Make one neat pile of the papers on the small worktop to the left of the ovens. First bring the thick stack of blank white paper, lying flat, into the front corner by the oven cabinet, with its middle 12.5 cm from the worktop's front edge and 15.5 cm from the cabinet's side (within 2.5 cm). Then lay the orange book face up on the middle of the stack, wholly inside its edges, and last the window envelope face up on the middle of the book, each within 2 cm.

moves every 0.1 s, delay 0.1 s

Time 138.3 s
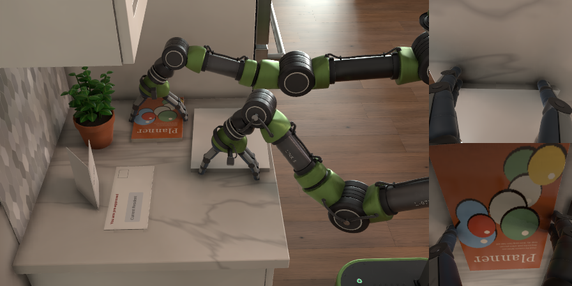C540 R452729552500600500600500506126t500419642i512585640m488584640e555685545 L506727494501600507400500507126t500575645i512426647m488425646e583726461

Rt500534509i500474509m500475509 L503499536500499500500t500500501
L502499523
L502497510m500501501
L501490496
R503501500500499499500 L501482487t500499500
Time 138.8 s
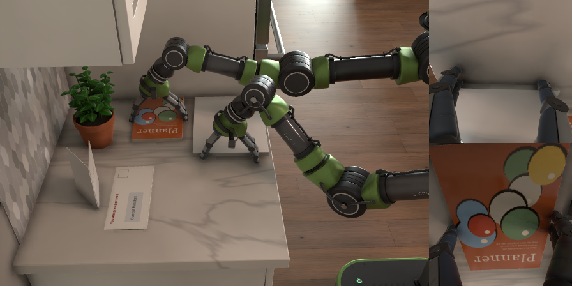C540 R452729552500600500600500506126t500420642i512585640m488584640e555685545 L507727505501600506400500506126t500575646i512426647m488426647e583723466

L501481485
L501486488t500500499m500500499
hold
hold
hold
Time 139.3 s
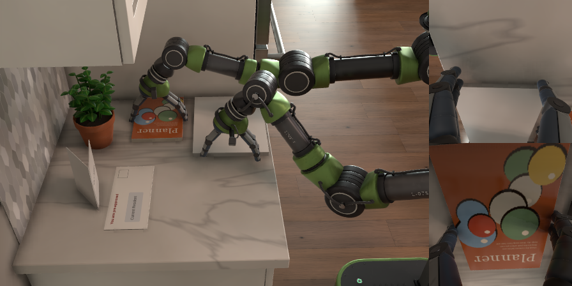C540 R452729552500600500600500507126t500420642i512585640m488584640e555685545 L507721501501600507400500506126t500574646i512426647m488427647e582722465

L501499499
hold
hold
hold
L500499499
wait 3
L478495498504493501500
L455490496508485501500
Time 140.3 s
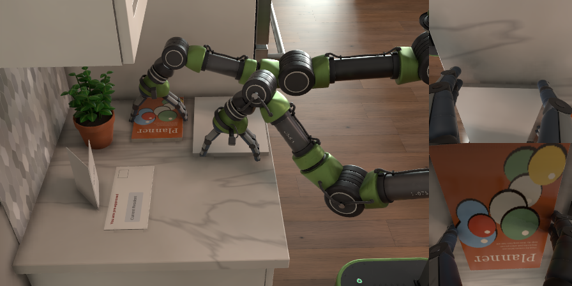C540 R452729552500600500600500507126t500420642i512585640m488584640e555685545 L507721501501600507400500506126t500575645i512426647m488426646e581721465

L437487493512479502500
L433489491515476503500
L434493487517474506500
L434497484519472508500
L435501480520470511500
